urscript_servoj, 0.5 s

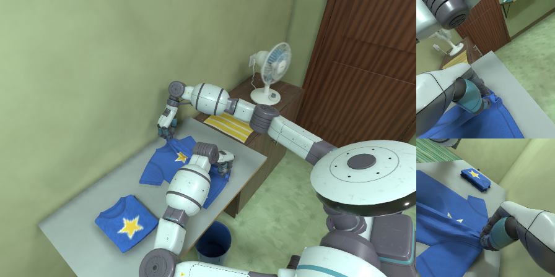R joints 121 25 -70 43 -72 85 113, 963 -172 83, -1 1 -100, 10 100 1, 0, tips 21 48 153, 30 63 155, 5 60 153. L joints 110 23 -73 105 89 -68 -18, 620 -162 21, 0 1 -100, 10 99 1, 0, tips 21 -44 154, 31 -65 155, 5 -64 154. Torso joints 288. Camera 267 518 970, 40 -61 -69, -84 -54 0
servoj([2.1155, 0.4324, -1.2154, 0.7535, -1.2497, 1.4809, 1.9771]) # right
rq_move(255) # right
set_thumb([0.021, 0.048, 0.153]) # right
set_index([0.030, 0.063, 0.155]) # right
set_middle([0.005, 0.060, 0.153]) # right
servoj([1.9140, 0.3990, -1.2810, 1.8391, 1.5510, -1.1931, -0.3080]) # left
rq_move(255) # left
set_thumb([0.021, -0.044, 0.154]) # left
set_index([0.031, -0.065, 0.155]) # left
set_middle([0.005, -0.064, 0.154]) # left
set_torso([0.288])

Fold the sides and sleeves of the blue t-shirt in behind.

servoj([2.1175, 0.4353, -1.2178, 0.7649, -1.2537, 1.4822, 1.9766]) # right
set_thumb([0.025, 0.080, 0.139]) # right
set_index([0.028, 0.041, 0.144]) # right
set_middle([0.007, 0.053, 0.148]) # right
servoj([1.9221, 0.4122, -1.2662, 1.8647, 1.5579, -1.1993, -0.2946]) # left
set_thumb([0.025, -0.078, 0.140]) # left
set_index([0.028, -0.041, 0.145]) # left
set_middle([0.006, -0.053, 0.148]) # left
